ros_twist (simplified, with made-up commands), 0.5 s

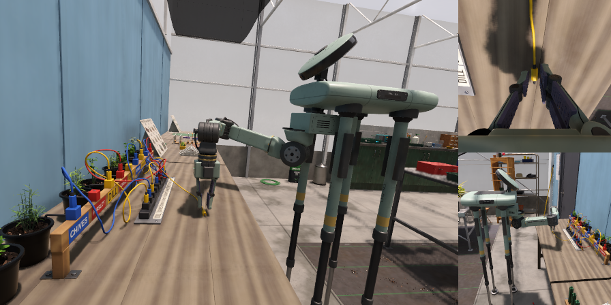R 615 183 864, -1 2 -100, -99 -12 0, 19. Base. Camera 654 966 1174, -14 -98 -16, -99 13 8

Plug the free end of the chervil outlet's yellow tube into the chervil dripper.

twist: {linear: {x: 0.000, y: -0.006, z: -0.036}, angular: {x: 0.00, y: 0.00, z: 0.00}}
gripper: {position: 0.019}
cmd_vel: {linear: {x: 0.000, y: 0.000}, angular: {z: 0.000}}
